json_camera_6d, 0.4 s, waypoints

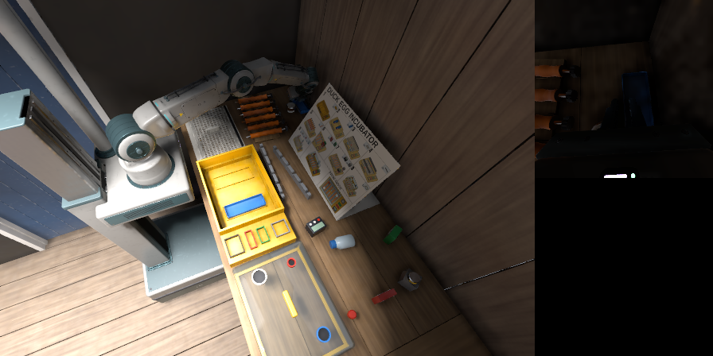R 131 -392 1286, -19 9 98, 93 -31 21, 19. Base. Camera 881, 0 -55 -83
{"arm": {"position": [0.131, -0.392, 1.286], "rotation": [-0.325, -0.945, 0.024, 0.926, -0.313, 0.212], "gripper": 0.019}, "base": [0.000, 0.000, 0.000]}

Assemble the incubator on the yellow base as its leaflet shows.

{"arm": {"position": [0.130, -0.392, 1.285], "rotation": [-0.325, -0.945, 0.024, 0.926, -0.313, 0.212], "gripper": 0.000}, "base": [0.000, 0.000, 0.000]}
